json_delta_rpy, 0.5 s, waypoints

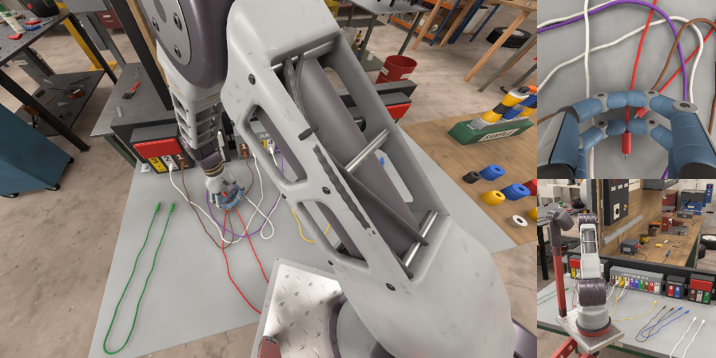R 494 419 16, -16 -28 -95, -87 49 0, 0, tips 18 -5 131, 18 5 132, -18 8 128, -18 -8 128. Base. Head 16 55. Camera 242 210 594, 55 16 -82, 28 -96 0

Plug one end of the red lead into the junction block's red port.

{"arm": {"position": {"x": 21.9, "y": 44.0, "z": -10.1}, "rotation": {"roll": -0.1, "pitch": 0.0, "yaw": -7.9}, "thumb": {"thumb_x": 0.2, "thumb_y": 14.4, "thumb_z": -11.3}, "index": {"index_x": 0.0, "index_y": -22.8, "index_z": -17.3}, "middle": {"middle_x": 0.0, "middle_y": -15.9, "middle_z": -10.0}, "ring": {"ring_x": 0.0, "ring_y": 15.9, "ring_z": -10.1}}, "base": {"forward": -0.1, "left": -0.1, "turn_left": 0.0}}
